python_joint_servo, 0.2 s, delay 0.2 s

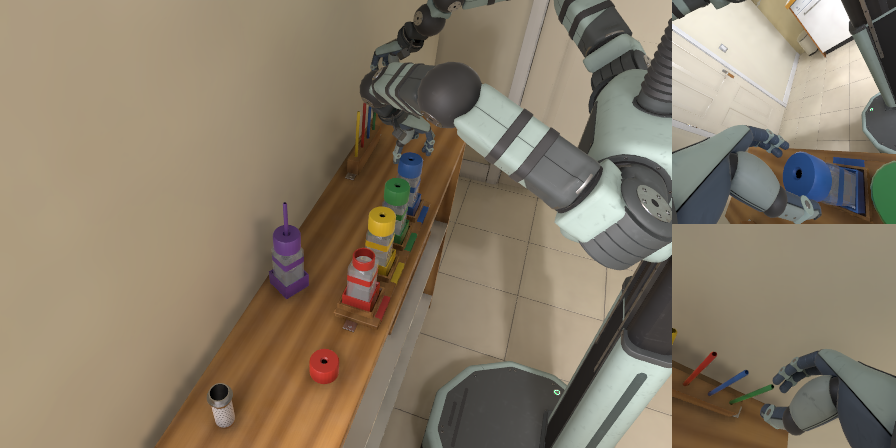R joints 130 45 43 94 54 8 -25, 585 -342 205, 1 0 -100, 94 -34 0, 24, tips 13 21 104, 20 58 105, 5 58 105, -8 34 55. L joints 116 -5 47 74 6 -56 -104, 443 -106 172, 1 0 -100, 64 77 1, 66, tips 13 0 105, 20 -78 106, 5 -78 106, -9 -34 56. Torso joints 788. Base. Camera 245 875 875, 26 -69 -68, -93 -37 2
right.servo_j([2.269, 0.788, 0.743, 1.643, 0.948, 0.138, -0.445])
right.gripper.move(0.024)
right.move_thumb(0.013, 0.021, 0.104)
right.move_index(0.020, 0.058, 0.105)
right.move_middle(0.005, 0.058, 0.105)
right.move_ring(-0.008, 0.034, 0.055)
left.servo_j([2.029, -0.082, 0.824, 1.293, 0.097, -0.982, -1.811])
left.gripper.move(0.066)
left.move_thumb(0.013, 0.000, 0.105)
left.move_index(0.020, -0.078, 0.106)
left.move_middle(0.005, -0.078, 0.106)
left.move_ring(-0.009, -0.034, 0.056)
torso.move(0.788)
base.move(0.000, 0.000, 0.000)

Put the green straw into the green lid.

right.servo_j([2.197, 0.685, 0.790, 1.514, 1.075, 0.154, -0.244])
right.move_ring(-0.008, 0.034, 0.056)
left.servo_j([2.106, 0.035, 0.867, 1.440, 0.149, -0.859, -1.695])
left.gripper.move(0.057)
left.move_thumb(0.012, -0.006, 0.105)
left.move_index(0.020, -0.073, 0.106)
left.move_middle(0.005, -0.073, 0.106)
torso.move(0.789)
